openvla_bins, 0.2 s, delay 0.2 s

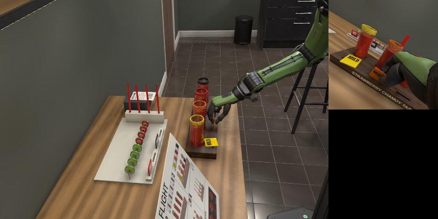R 220 49 1272, -20 88 43, -98 -20 -5, 0, tips 17 44 123, 22 59 124, 5 57 125, -10 40 66. Base. Camera 1644, -6 -84 -55

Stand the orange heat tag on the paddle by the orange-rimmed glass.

128 128 128 128 128 128 10 127 115 132 128 137 130 128 135 130 128 128 128 128 128 128
